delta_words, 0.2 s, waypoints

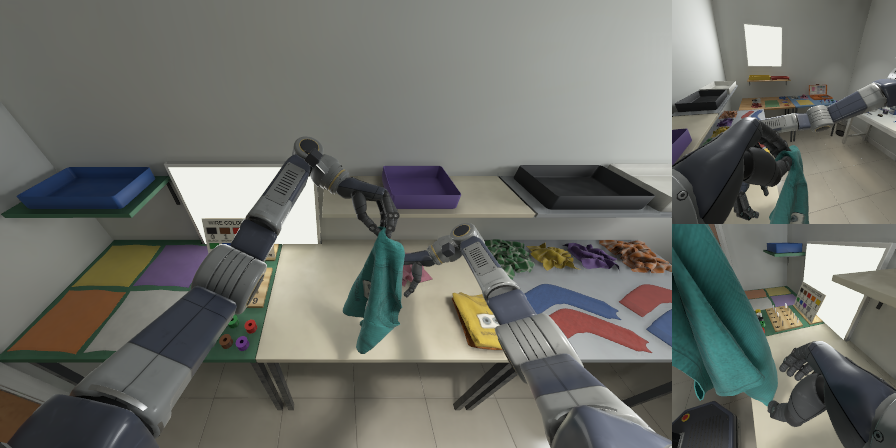R 182 613 435, -35 81 -48, -81 0 59, 47, tips 15 16 124, 21 78 125, 4 78 125, -12 78 122, -27 80 109. L 93 349 382, 25 72 -65, -96 26 -9, 0, tips 16 -47 121, 21 -61 126, 4 -58 124, -12 -54 122, -28 -57 109. Base. Head 0 40. Camera 1662, 0 64 76, 100 0 0

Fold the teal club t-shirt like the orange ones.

R left 10 down 1 near 3 tipaway 1 ccw 1t500500500i500501500m500500499r500500500l500500500 L tipaway 0t502482491i499517494m500504498r500499500l500500500 B500500500
